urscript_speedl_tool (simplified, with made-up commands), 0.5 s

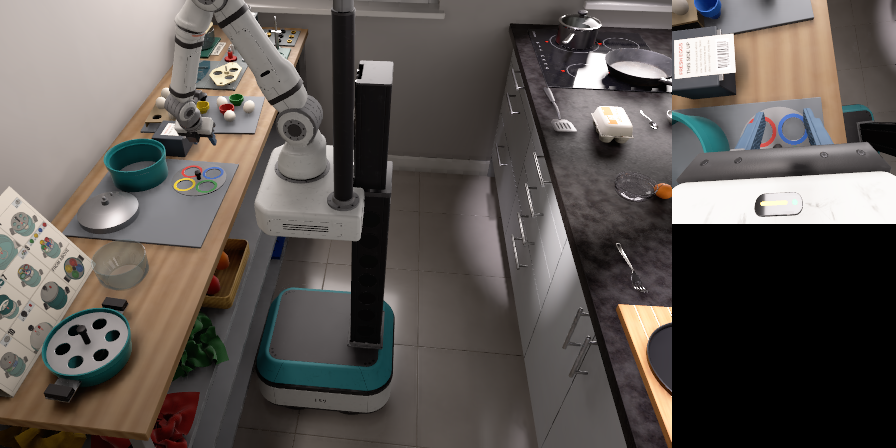R -435 981 1542, 8 86 51, 99 -1 -14, 52. Base. Camera 1106, -1 66 75, 100 1 0

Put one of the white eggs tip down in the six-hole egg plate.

speedl(in_tool([0.229, 0.015, 0.167, -0.08, 0.19, 0.13]), a=5)
rq_move(134)
set_base([0.000, 0.000, 0.000])
